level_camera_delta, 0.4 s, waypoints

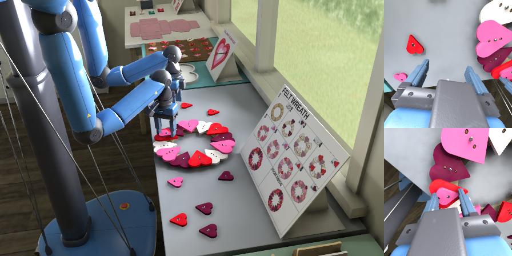R -133 753 1185, 0 100 0, 94 0 -35, 50. L -102 730 1371, 0 100 0, -20 -1 -98, 90. Base. Camera 795, -2 53 85, 100 4 0

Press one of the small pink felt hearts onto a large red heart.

R500499500500500500489 L499499500500500500500 B500500500
